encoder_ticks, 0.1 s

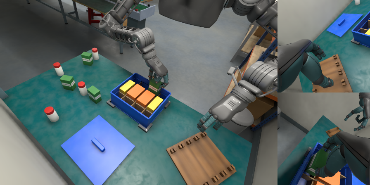R joints 38 28 -57 113 58 -72 -16, 405 29 137, 2 -1 -100, 15 99 -1, 51, tips 15 12 124, 24 78 125, 6 78 125, -10 43 55. L joints 44 69 -52 111 65 -53 14, 535 296 178, 0 0 -100, -90 44 0, 70, tips 15 -4 124, 24 -89 126, 7 -89 126, -10 -40 66. Torso joints 398. Base. Camera 922 167 630, -61 -27 -74, -48 87 8
2482,2363,1398,3338,2704,1229,1864,51,15,12,124,24,78,125,6,78,125,-10,43,55,2543,2834,1457,3315,2790,1441,2203,70,15,-4,124,24,-89,126,7,-89,126,-10,-40,66,398,0,0,2048

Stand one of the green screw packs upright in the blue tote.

2461,2366,1387,3320,2690,1258,1845,36,16,24,123,24,72,124,6,72,124,-10,43,55,2543,2834,1457,3315,2790,1441,2202,70,15,-4,124,24,-89,126,7,-89,126,-10,-40,66,398,0,0,2048
